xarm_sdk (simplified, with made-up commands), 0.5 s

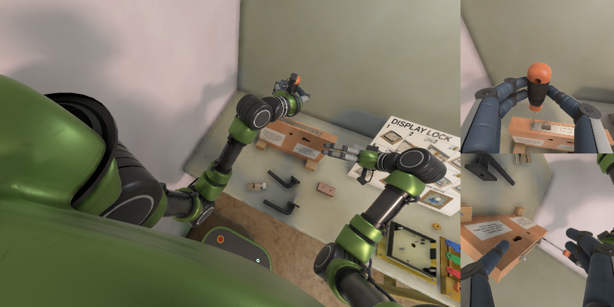R 547 -137 232, 6 91 -41, -47 39 79, 90, tips 0 -54 145, 12 53 147, -12 53 146. L 632 72 369, 94 7 -32, 7 -100 -1, 25, tips 0 22 144, 12 -21 146, -12 -21 146. Base. Camera 91 29 825, 43 22 -88, 46 -89 0
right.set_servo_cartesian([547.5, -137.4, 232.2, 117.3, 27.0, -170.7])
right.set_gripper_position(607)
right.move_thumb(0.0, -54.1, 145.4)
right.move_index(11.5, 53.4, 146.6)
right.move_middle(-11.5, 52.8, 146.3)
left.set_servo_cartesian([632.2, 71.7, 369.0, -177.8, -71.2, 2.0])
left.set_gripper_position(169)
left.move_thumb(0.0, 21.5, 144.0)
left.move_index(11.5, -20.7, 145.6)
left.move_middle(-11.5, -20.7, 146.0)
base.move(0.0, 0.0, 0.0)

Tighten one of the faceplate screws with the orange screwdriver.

right.set_servo_cartesian([547.6, -137.8, 232.0, 117.4, 27.0, -170.7])
right.set_gripper_position(603)
right.move_thumb(0.0, -54.6, 145.5)
right.move_index(11.5, 53.0, 146.6)
right.move_middle(-11.5, 52.4, 146.3)
left.set_servo_cartesian([632.1, 64.5, 372.9, -179.3, -72.4, 44.9])
left.set_gripper_position(72)
left.move_thumb(0.0, -7.8, 130.5)
left.move_index(11.5, 3.4, 134.8)
left.move_middle(-11.5, 3.1, 136.4)
base.move(0.0, 0.1, 0.0)
